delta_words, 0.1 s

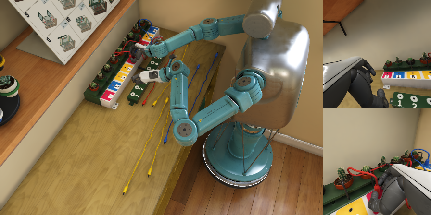R -177 1167 1176, -69 71 -17, -28 -4 96, 10, tips 18 29 106, 18 65 107, 6 44 73. L -91 1058 908, -37 87 32, 92 29 27, 27, tips 16 -18 106, 16 -76 108, 7 -44 74. Base. Camera 2035, 0 81 58, 100 0 0

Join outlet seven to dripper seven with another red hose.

R right 1 up 3 close 7t500505500i500495500m500500501 L right 0 open 1t500500500i500500500m500500499 B500500500
